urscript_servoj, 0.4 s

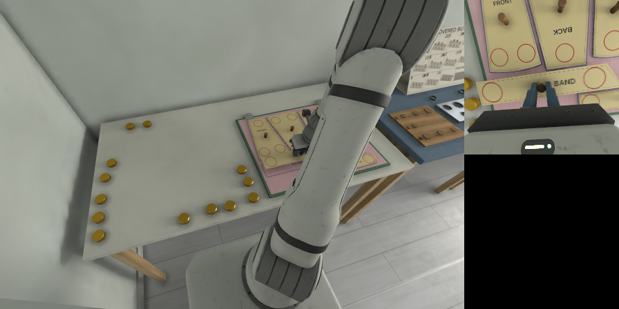R joints 40 27 127 30 18 -65, 426 -265 71, 24 0 -97, -6 -100 -1, 17. Torso joints 493. Base. Camera -4 129 718, 60 -17 -78, -28 -96 0
servoj([0.7011, 0.4654, 2.2215, 0.5314, 0.3066, -1.1392])
rq_move(216)
set_torso([0.493])
set_base([0.000, 0.000, 0.0000])

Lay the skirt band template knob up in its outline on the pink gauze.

servoj([0.7292, 0.5165, 2.2293, 0.6361, 0.2616, -1.2763])
rq_move(223)
set_base([0.000, 0.000, 0.0001])
